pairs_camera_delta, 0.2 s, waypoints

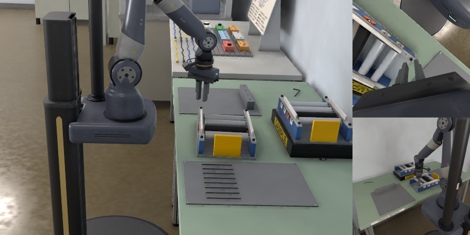R 97 -77 1811, -4 92 40, -81 -27 52, 19. Base. Camera 756, 4 -92 -40

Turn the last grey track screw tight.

position x=+1 y=-44 z=-20 rotation rx=+0.0 ry=-0.2 rz=-0.1
